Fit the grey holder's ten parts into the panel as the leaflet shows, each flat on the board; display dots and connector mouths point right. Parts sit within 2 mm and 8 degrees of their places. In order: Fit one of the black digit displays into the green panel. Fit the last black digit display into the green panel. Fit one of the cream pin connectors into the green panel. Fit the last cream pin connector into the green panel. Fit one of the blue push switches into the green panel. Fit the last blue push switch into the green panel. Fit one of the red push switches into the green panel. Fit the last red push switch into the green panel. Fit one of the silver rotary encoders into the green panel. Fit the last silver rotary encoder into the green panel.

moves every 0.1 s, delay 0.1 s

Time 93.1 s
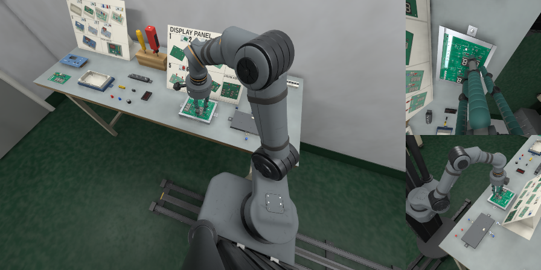C562 R496646366501600505565503425037e529548319

R517481497517493506489
R530480495524488507500
R539483494527483504500
R546487493521479497500
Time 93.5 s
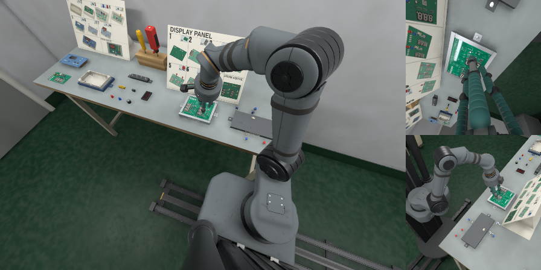C562 R505638365491594534574529439026e550539300

R552491493513478490500
R556496496507478484500
R558499497503478481500e530500484
R558501497500479479500e525501489
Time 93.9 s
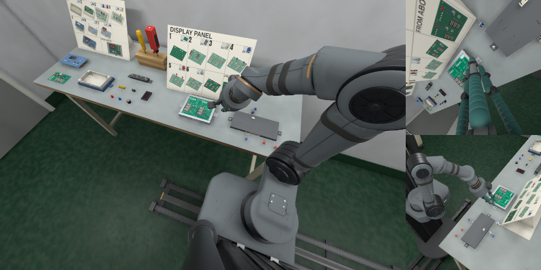C562 R528635363491587548593524474026e567537287

R558503496497480478500
R556507497492480479500
R551510499488482480500
R540513499489488485500
